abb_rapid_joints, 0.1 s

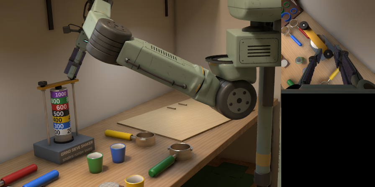R joints -19 117 75 94 90 102 -90, 735 -242 283, 45 11 -88, 26 -97 1, 37. Torso joints 606. Base. Camera 352 1058 509, 11 -97 -23, -99 -10 -5
MoveAbsJ [-18.9,116.6,75.4,93.6,90.4,102.3,-90.3], vmax, fine, tool0;
g_MoveTo 36.6;
Set_torso [606.2];
Set_base [0.0,0.0,0.0];

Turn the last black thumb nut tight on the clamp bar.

MoveAbsJ [-15.3,118.2,78.7,90.0,89.5,106.0,-99.4], vmax, fine, tool0;
g_MoveTo 16.6;
Set_base [-0.1,-0.1,0.0];
